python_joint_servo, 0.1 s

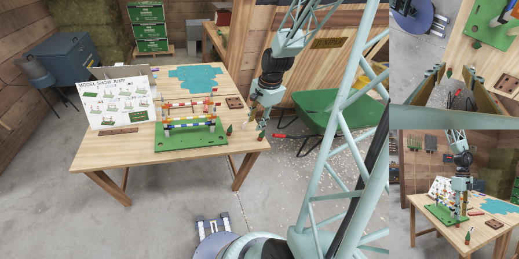R joints 6 28 125 -10 25 69, 639 -93 173, 3 -8 -100, 92 40 0, 58. Torso joints 146. Base. Camera 58 213 754, 66 2 -75, 4 -100 0
arm.servo_j([0.112, 0.489, 2.174, -0.170, 0.441, 1.198])
arm.gripper.move(0.058)
torso.move(0.146)
base.move(0.000, 0.000, 0.000)

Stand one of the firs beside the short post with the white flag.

arm.servo_j([0.170, 0.535, 2.169, -0.271, 0.378, 1.219])
